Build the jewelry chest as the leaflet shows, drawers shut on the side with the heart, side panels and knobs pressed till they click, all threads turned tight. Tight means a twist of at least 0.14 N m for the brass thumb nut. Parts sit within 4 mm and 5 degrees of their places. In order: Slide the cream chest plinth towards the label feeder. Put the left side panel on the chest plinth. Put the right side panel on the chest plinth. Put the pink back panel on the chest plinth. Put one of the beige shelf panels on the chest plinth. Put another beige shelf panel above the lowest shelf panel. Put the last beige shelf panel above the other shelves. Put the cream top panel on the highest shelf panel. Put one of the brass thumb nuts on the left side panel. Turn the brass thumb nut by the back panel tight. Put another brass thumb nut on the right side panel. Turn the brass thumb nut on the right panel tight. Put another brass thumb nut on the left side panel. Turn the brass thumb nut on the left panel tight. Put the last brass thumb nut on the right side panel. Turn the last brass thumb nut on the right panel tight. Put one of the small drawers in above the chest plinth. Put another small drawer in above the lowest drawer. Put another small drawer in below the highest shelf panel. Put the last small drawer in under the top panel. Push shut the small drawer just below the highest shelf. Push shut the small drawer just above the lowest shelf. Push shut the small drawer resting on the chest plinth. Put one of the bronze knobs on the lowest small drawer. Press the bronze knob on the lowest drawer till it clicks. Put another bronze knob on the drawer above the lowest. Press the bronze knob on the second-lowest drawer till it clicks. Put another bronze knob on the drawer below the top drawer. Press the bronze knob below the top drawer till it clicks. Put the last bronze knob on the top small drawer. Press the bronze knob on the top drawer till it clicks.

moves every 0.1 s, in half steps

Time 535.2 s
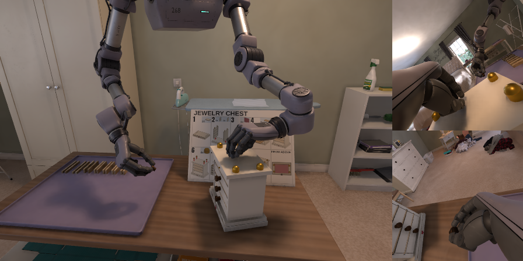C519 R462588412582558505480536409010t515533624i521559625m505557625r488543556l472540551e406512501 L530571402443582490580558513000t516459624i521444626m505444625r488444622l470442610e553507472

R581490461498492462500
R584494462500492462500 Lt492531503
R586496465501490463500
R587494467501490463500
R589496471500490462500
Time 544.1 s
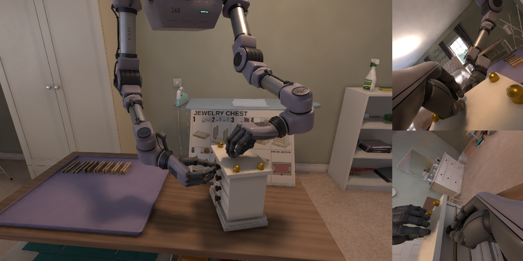C519 R513583401599501516514535407005t515537624i521556624m505557625r489540566l473538560e435525475 L529570402443582490581558513007t515464623i521442625m505442625r488442622l469440610e553508472

R499504503t500491500i501515501m500509500 L500470504t492540500i501490500m500490500r499492499l499495500
R490504498t500489500i502519501m500511500 L503446505t494537499i501490500m500490500r499491500l498491500
R486502496i502520501 L500432504t499523498r499493500l499493500
R467502493500498500500i500505500 L498450501t504491501l499494500
R448506487i500496500 L498482501t506477501
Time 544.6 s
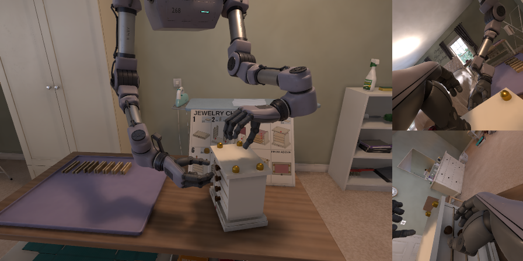C519 R508584400599500517516534407032t515525624i523575625m505569625r489540566l473538560e432525473 L530558403444582490581557514049t510495625i522431625m505431625r487431622l467430610e548512478

R437526472503496501500 Lt506477500
R440544453i500496500 Lt503486499
R445540436500500500500
R453528437497502499500
R472516461497502499500
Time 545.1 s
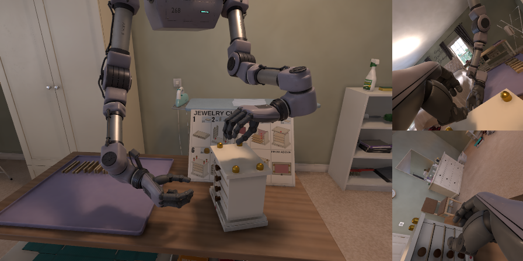C519 R494592387599500517516534407030t515524624i523570625m505569625r489540566l473538560e431521451 L530558403444582490581557514031t515476624i522431625m505430625r487430622l467430610e548512478

R491506484
L501500502
R499502503
hold
hold
hold
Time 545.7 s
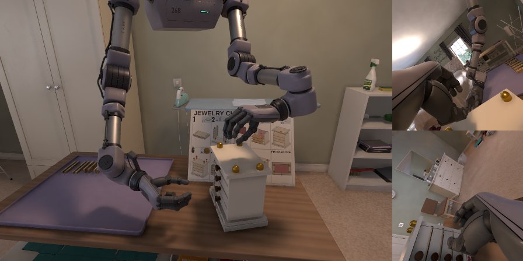C519 R493593387599500517516534407030t515524624i523570625m505569625r489540566l473538560e432520447 L530558403443582490581557514031t515476624i522431625m505430625r487430622l467430610e548512478

L501502497
hold
hold
hold
hold
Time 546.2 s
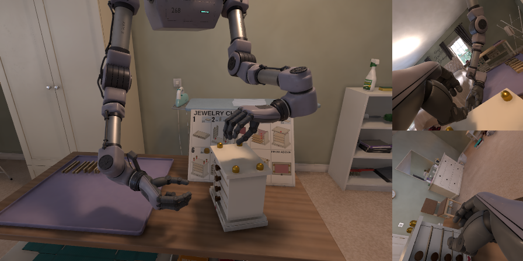C519 R493593387599500517516534407030t515524624i523570625m505569625r489540566l473538560e432520447 L530558402443582490581557514031t515476624i522431625m505430625r487430622l467430610e548512478

hold
hold
hold
hold
hold
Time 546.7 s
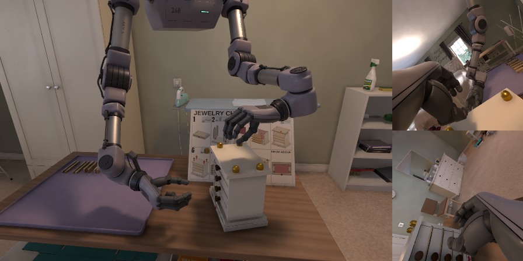C519 R493593387599500517516534407030t515524624i523570625m505569625r489540566l473538560e432520447 L530558402443582490581557514031t515476624i522431625m505430625r487430622l467430610e548512478

done
